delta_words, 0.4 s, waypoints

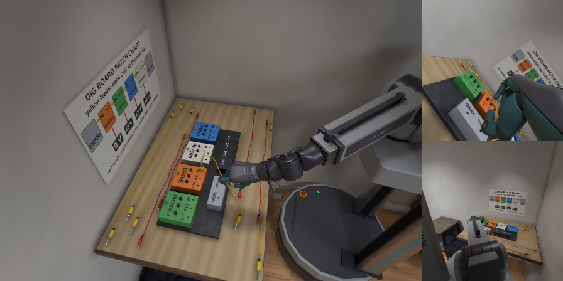R 55 740 484, -37 90 22, -93 -37 -1, 9, tips 17 28 104, 18 68 105, 6 36 87, -8 31 79, -18 33 71. Base. Camera 902, -1 72 69, 100 1 0

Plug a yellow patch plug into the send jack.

R right 32 down 75 near 32 tipnear 25 cw 8 tipright 8 close 1t500500500i500500500m500500500r500500500l500500500
